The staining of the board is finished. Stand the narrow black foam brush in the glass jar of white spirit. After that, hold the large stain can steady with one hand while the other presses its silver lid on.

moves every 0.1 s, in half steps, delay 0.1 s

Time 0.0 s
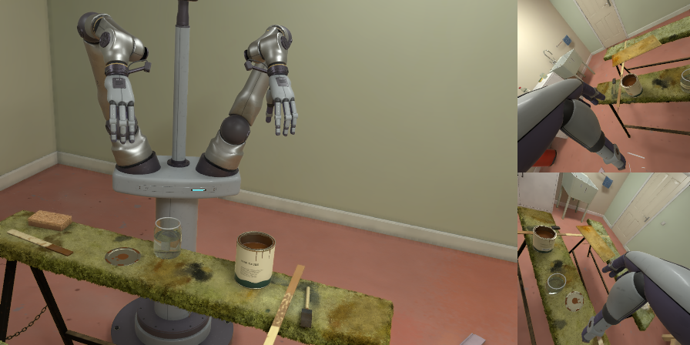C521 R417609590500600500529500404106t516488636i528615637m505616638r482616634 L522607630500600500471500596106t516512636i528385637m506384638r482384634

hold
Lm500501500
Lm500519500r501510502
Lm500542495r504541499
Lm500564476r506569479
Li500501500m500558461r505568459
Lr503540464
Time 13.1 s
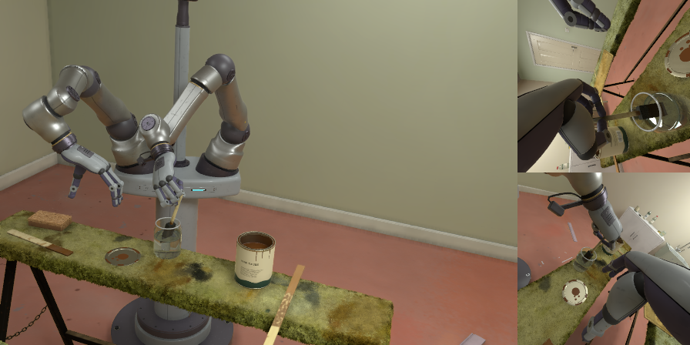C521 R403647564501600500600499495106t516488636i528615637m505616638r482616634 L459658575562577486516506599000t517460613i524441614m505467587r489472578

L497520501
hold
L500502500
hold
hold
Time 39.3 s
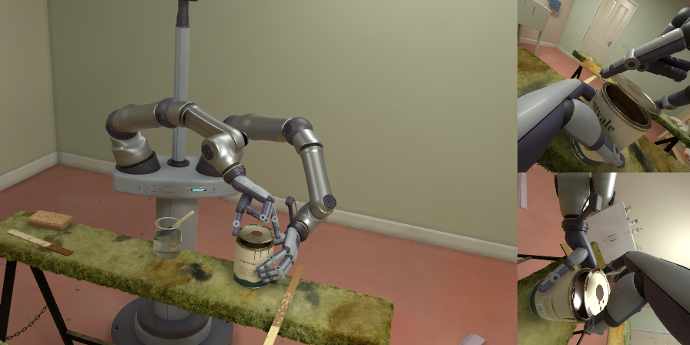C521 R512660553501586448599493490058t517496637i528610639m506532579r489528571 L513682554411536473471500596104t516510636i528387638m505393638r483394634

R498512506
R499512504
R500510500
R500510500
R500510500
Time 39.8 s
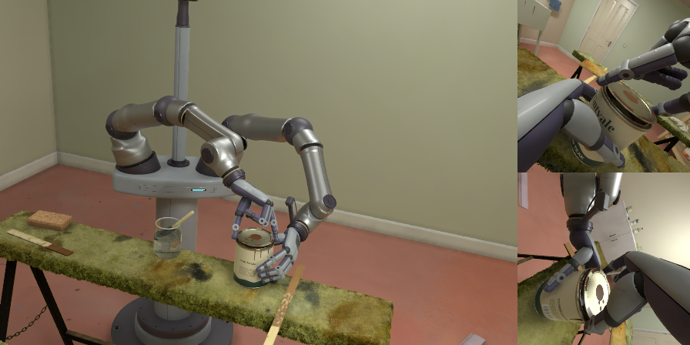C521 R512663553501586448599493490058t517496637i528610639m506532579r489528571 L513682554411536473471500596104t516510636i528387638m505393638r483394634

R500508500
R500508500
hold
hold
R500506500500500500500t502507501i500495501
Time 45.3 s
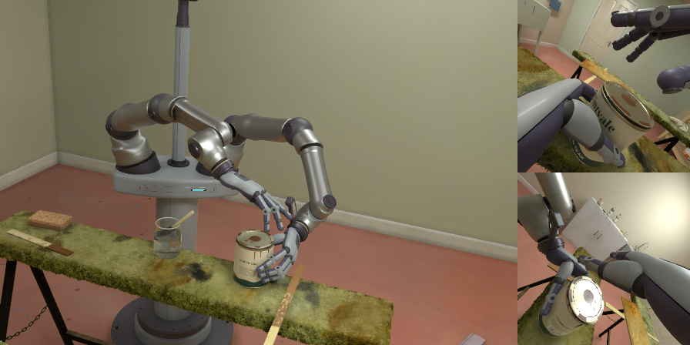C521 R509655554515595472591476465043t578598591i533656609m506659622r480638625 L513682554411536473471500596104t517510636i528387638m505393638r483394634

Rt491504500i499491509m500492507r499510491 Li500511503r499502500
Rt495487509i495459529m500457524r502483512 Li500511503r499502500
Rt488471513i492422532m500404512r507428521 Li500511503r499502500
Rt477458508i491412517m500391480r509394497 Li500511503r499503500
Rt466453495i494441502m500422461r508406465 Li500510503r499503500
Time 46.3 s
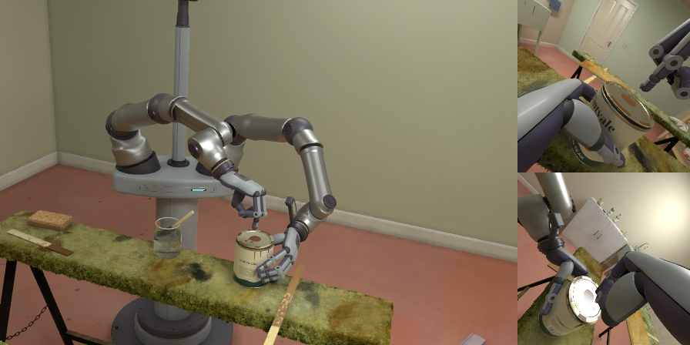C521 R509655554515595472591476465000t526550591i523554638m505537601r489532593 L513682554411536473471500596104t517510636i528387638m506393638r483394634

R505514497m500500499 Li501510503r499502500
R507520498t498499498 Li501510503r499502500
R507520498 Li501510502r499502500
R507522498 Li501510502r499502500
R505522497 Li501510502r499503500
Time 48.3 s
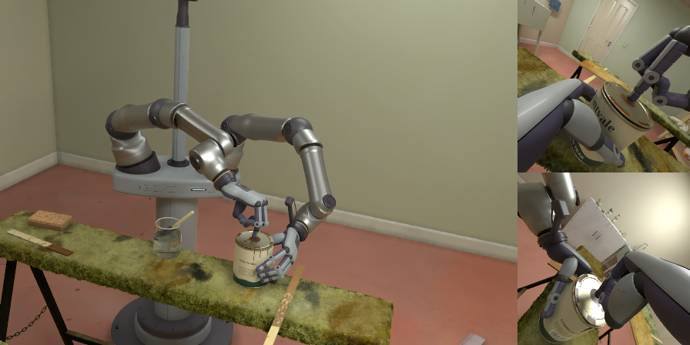C521 R511662553516594471590474465000t523548588i522549636m505536598r489531589 L513682554411536473471500596104t516510636i528387638m505393638r483394634

R501494503 Li501511503r498502500
R501472503i500505501 Li501511503r499503500
R502456501i500501500 Li501511503r499503500
R500460500i500498499 Li501511503r499503500
R500476500 Li501511503r499503501
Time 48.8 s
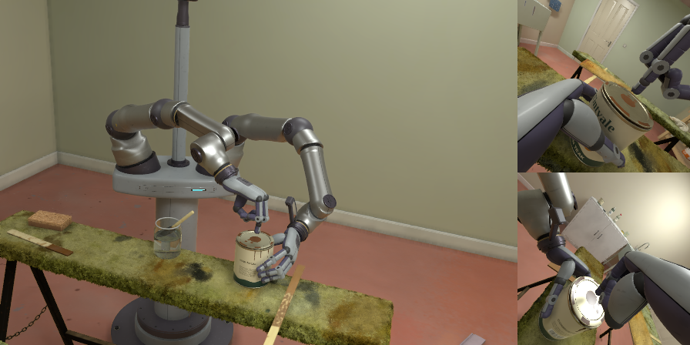C521 R512656554515595472591476465000t523548588i523554638m506536598r489531589 L513682554411536473471500596104t516510636i528387638m506393638r483394634

Ri500497499 Li501511503r499503501
Ri500499500 Li501511503r499503501
Li501511503r498502500
R500498500 Lt501485503i501508502m500506500r499502500
R497492501 Lt500495501i500503501m500502500r500501500
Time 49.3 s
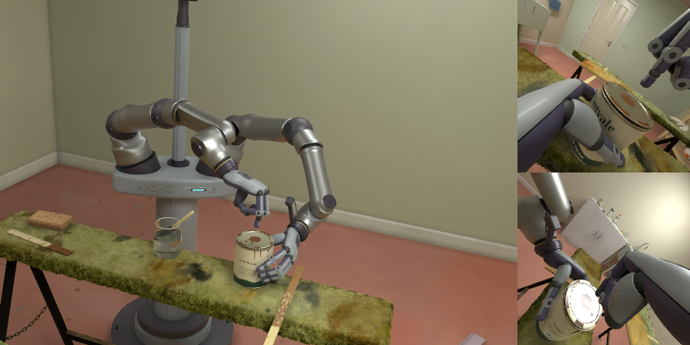C521 R511654554514595472591476465000t523548588i522552637m505536598r489531589 L513682554411536473471500596104t516510636i528387638m506393638r483394634

R494482504 Lt500501500i500499500m500499500r500499500
R486466510 Lt500501500m500498500
R480454515500502500500 Lt500501500i500498499m500498500r500497500
R470446520500504500500 Lt500501500i500496498m500497500r500497500
R461446523500506500500 Lt500505498i501491496m500493500r499492500
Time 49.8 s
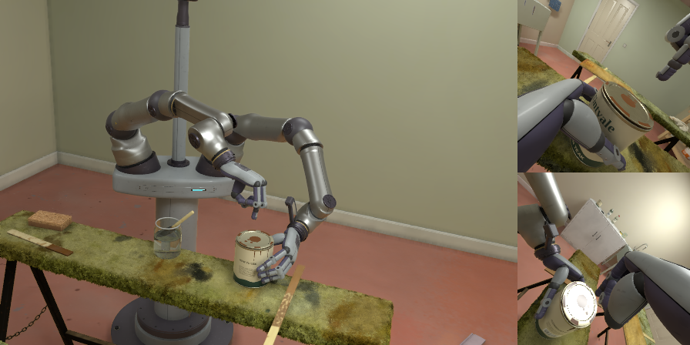C521 R507644557514595472590476464000t523548588i522552637m506536598r489531589 L513682554411536473471500596106t516513635i529384637m506390638r483391634

R451446526500510500500 Lt500510493i501489493m500485494r499485495
R444450528500512500500 L502500501t500515490i501487491m500484492r498483492
R442452527500512500500 L508498503t499510494m500488493
R441452527502512501500 L517496506i500498498m500493496r499493495
R447456525502510501500 L530492510t498501499i500502501
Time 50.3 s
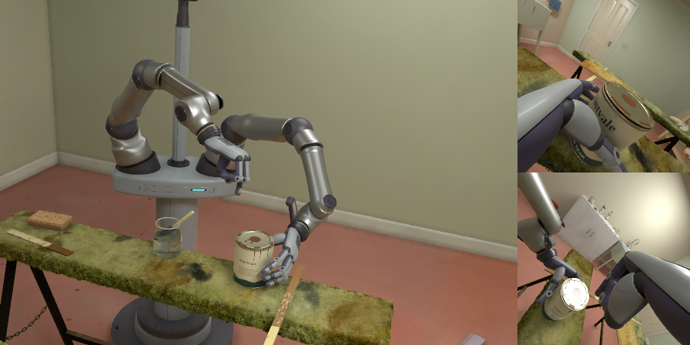C521 R494632563512595470586475456000t523548588i522552637m505536598r489531589 L514681555411536473471500596106t516528628i530369627m506372630r481373627

R455462521499508502500 L544490513t501499499
R467472516499508502500 L556486516
R478482509 L561482518
R490492505502502501500 L561476518
L561468518
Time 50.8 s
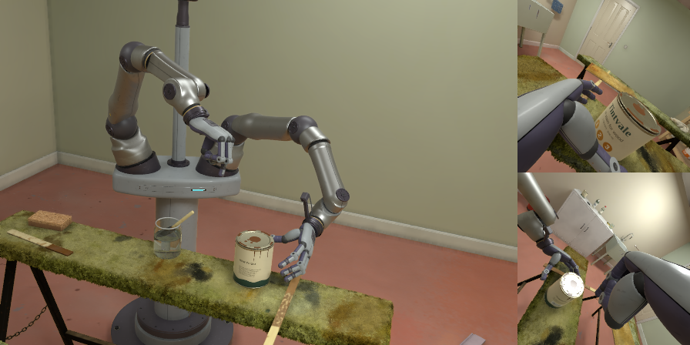C521 R484624567510595470583476450000t523548588i522552637m505536598r489531589 L528678559411536473471500596106t517527627i530371629m506370629r481370625

L558460517
L552454515
L536464512
L527474509
L511488504
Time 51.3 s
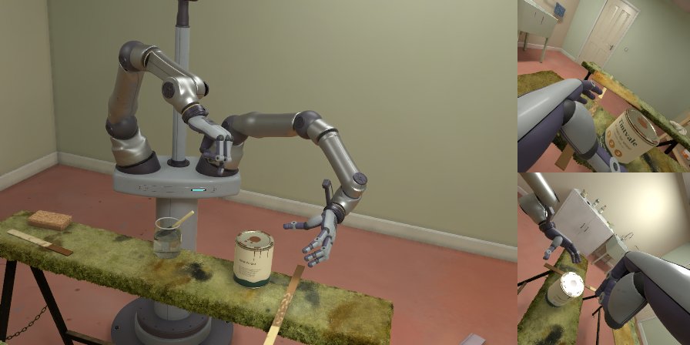C521 R484623568510595470583476450000t523548588i522552637m506536598r489531589 L541668563411536473471500596106t517527627i530371629m505370629r481370625

hold
hold
hold
Rt500500502i500503501
Rt499499518i502519505m500507508r500502505
Rt496481541i504540505m500524527r499514525
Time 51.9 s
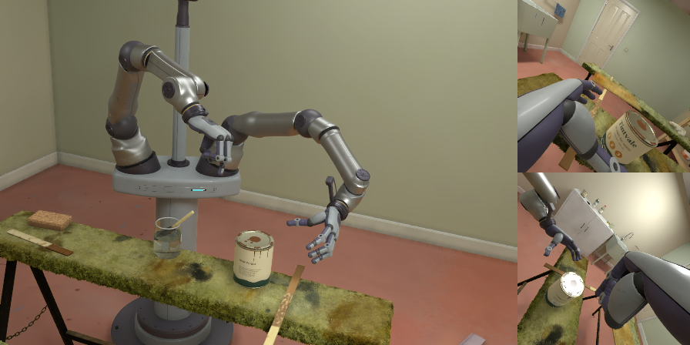C521 R484623568509595470583476450000t523549593i523558639m506538600r489531590 L542667563411536473471500596106t517527627i530371629m505370629r481370625

Rt494450545i505550501m500554538r497543543
Rt495445528i504542496m500563528r494575537
Rt497460506i503525495m500545512r494567518
Rt499482497m500526501r496541502
Rm500514500r499515498
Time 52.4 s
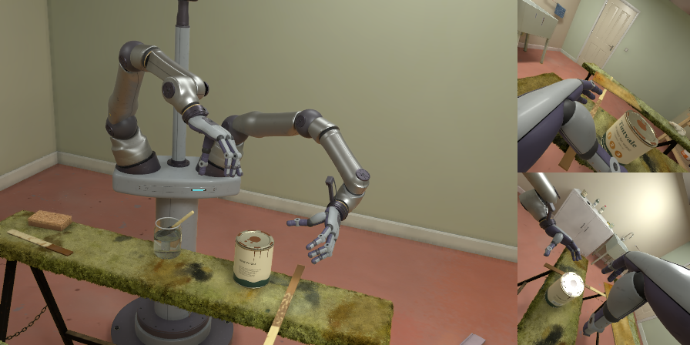C521 R484623568509595470583476450103t517491637i528614638m505607638r483611635 L542667563411536473471500596106t517527627i530371629m506370629r481370625

Rr499505499
hold
Rt500499500
Rr500501500
hold
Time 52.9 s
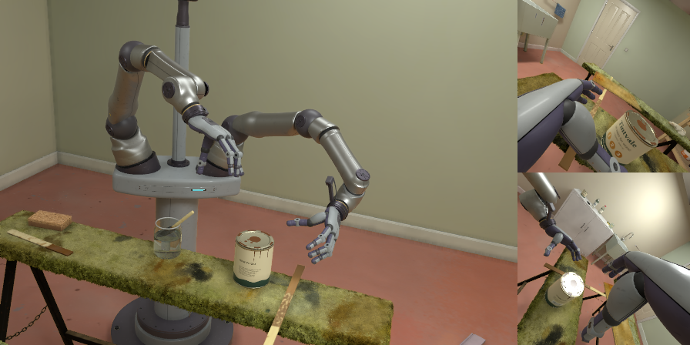C521 R484623568509595470583476450106t517488636i528615637m506615638r482616634 L542667563411536473471500596106t517527627i530371629m506370629r481370625

hold
hold
hold
hold
hold
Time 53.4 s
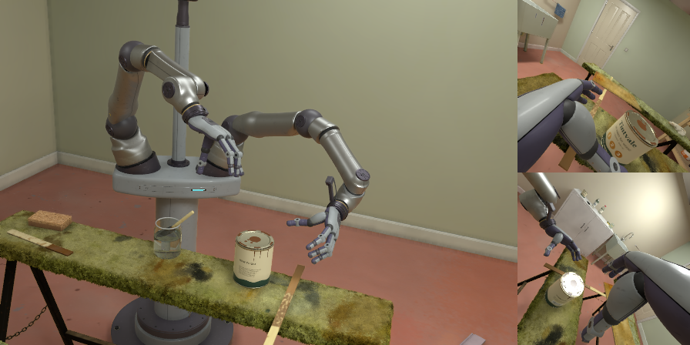C521 R484623568510595470583476450106t517488636i528615637m506615638r482616634 L542667563411536473471500596106t517527627i530371629m505370629r481370625

done
